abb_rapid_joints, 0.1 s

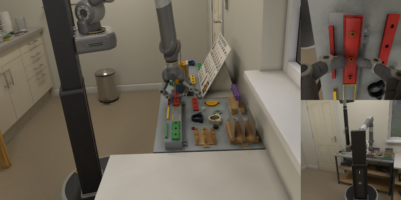R joints 33 52 2 124 26 3 -43, 418 -194 823, 5 3 -100, 96 -29 4, 18, tips 0 -21 157, 30 117 164, 0 20 160, -30 119 162. Torso joints 897. Base. Camera 51 -1629 1457, 15 91 -39, 98 -20 -10
MoveAbsJ [32.6,52.3,2.2,123.6,26.4,3.0,-42.5], vmax, fine, tool0;
g_MoveTo 18.3;
Set_thumb [0.0,-21.1,156.8];
Set_index [30.3,116.6,163.7];
Set_middle [0.0,20.4,159.7];
Set_ring [-30.3,118.8,161.8];
Set_torso [897.1];
Set_base [0.0,0.0,0.0];

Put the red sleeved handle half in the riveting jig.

MoveAbsJ [32.4,51.4,2.0,124.0,26.2,3.6,-42.5], vmax, fine, tool0;
g_MoveTo 16.3;
Set_thumb [0.0,-20.6,157.8];
Set_index [30.3,124.0,157.6];
Set_middle [0.0,17.3,159.3];
Set_ring [-30.3,124.0,157.6];
